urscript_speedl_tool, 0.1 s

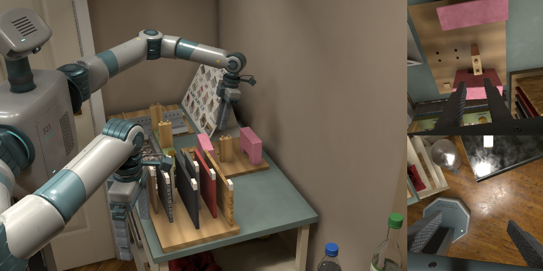R -183 767 869, 0 100 0, -19 0 -98, 128. L 34 958 1714, -23 97 -8, 31 -1 -95, 35. Base. Camera 1146, -2 51 86, 100 4 0

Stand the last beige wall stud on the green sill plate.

speedl(in_tool([0.000, 0.000, 0.000, 0.00, 0.00, 0.00]), a=5) # right
rq_move(0) # right
speedl(in_tool([0.016, 0.004, 0.047, 0.00, 0.00, 0.00]), a=5) # left
rq_move(186) # left
set_base([0.000, 0.000, 0.00])
